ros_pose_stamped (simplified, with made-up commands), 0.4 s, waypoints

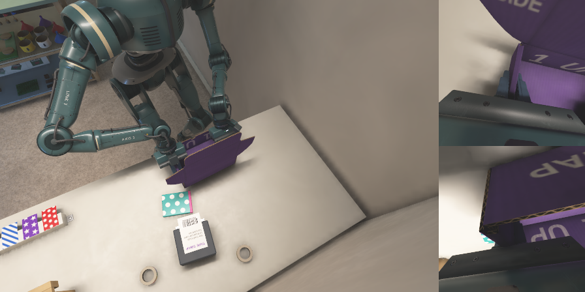R 407 -257 25, 47 -15 -87, 32 95 1, 9. L 486 -48 36, 48 -18 -86, -32 -95 2, 13. Base. Camera 736 -440 915, -29 38 -88, 74 67 4
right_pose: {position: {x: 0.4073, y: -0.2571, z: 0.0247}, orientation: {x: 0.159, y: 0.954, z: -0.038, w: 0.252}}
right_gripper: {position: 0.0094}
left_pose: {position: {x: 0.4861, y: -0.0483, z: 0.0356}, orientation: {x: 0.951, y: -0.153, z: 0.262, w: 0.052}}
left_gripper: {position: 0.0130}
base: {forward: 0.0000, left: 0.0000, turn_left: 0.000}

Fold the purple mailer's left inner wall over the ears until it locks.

right_pose: {position: {x: 0.4066, y: -0.2577, z: 0.0167}, orientation: {x: 0.160, y: 0.950, z: -0.043, w: 0.263}}
right_gripper: {position: 0.0071}
left_pose: {position: {x: 0.4885, y: -0.0461, z: 0.0184}, orientation: {x: 0.951, y: -0.155, z: 0.263, w: 0.050}}
left_gripper: {position: 0.0071}
base: {forward: 0.0000, left: 0.0001, turn_left: 0.000}
